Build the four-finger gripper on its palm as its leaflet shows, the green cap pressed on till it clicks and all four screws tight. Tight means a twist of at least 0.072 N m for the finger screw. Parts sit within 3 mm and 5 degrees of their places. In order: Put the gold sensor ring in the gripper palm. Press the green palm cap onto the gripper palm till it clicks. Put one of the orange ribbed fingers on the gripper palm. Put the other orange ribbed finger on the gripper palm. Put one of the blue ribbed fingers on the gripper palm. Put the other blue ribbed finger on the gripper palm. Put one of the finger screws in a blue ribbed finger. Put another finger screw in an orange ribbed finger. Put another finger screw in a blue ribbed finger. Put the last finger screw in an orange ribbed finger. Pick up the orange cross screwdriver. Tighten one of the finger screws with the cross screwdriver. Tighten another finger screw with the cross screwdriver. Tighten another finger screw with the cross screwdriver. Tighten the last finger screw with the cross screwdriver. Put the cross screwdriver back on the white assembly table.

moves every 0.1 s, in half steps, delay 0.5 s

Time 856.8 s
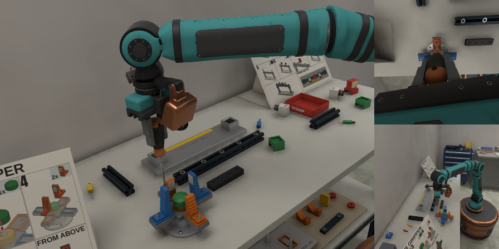C528 R472602426500600500580500560031

R504500499500650500500
R504500498500650500500
R506502498501652502500
R504500498502652501500
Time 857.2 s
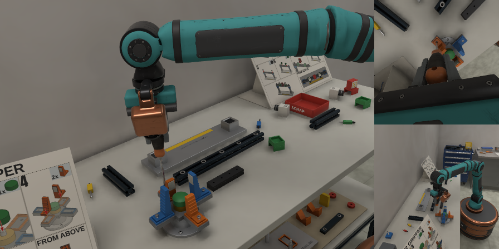C528 R472602426500600500599500485031

R504500497500652500500
R503500497500650500500
R504500498500650500500
R504500498500650500500
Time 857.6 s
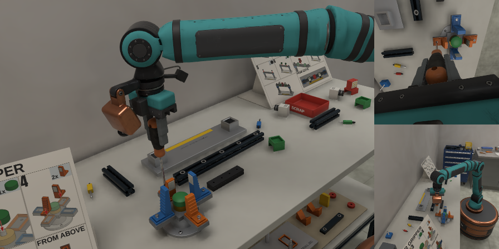C528 R472603426500600500558500418031

R503500497500650500500
R501500497500650500500
R500500497502650499500
R500500497501652498500
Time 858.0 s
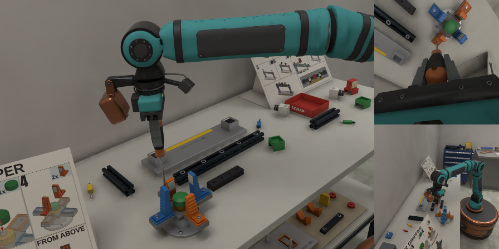C528 R473603426500600500481500402031

R501500498500652500500
R501500498500652500500
R502500498500650500500
R500500500500650500500
